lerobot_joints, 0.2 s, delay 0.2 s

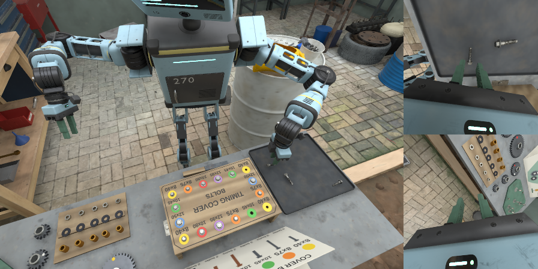R joints 100 110 -73 129 89 -71 120, 344 -498 267, 43 0 -90, 89 -16 42, 33. L joints 77 62 -73 111 -108 85 135, 425 322 67, -1 0 -100, 100 -5 -1, 26. Torso joints 464. Base. Camera 886 -35 838, -64 5 -77, 10 99 -2
{"right_j1.pos": 100.1, "right_j2.pos": 110.2, "right_j3.pos": -72.8, "right_j4.pos": 129.2, "right_j5.pos": 89.4, "right_j6.pos": -70.9, "right_j7.pos": 120.2, "right_grip.pos": 30, "left_j1.pos": 77.0, "left_j2.pos": 61.5, "left_j3.pos": -72.9, "left_j4.pos": 111.4, "left_j5.pos": -107.7, "left_j6.pos": 85.3, "left_j7.pos": 135.5, "left_grip.pos": 24, "t1.pos": 464.0, "forward.pos": 0.0, "left.pos": 0.0, "turn_left.pos": 0.0}

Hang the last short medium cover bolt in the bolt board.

{"right_j1.pos": 100.0, "right_j2.pos": 110.1, "right_j3.pos": -73.0, "right_j4.pos": 129.2, "right_j5.pos": 89.2, "right_j6.pos": -70.8, "right_j7.pos": 120.2, "right_grip.pos": 30, "left_j1.pos": 76.2, "left_j2.pos": 61.2, "left_j3.pos": -74.2, "left_j4.pos": 110.8, "left_j5.pos": -108.6, "left_j6.pos": 83.6, "left_j7.pos": 145.0, "left_grip.pos": 24, "t1.pos": 464.7, "forward.pos": 0.0, "left.pos": 0.0, "turn_left.pos": 0.0}
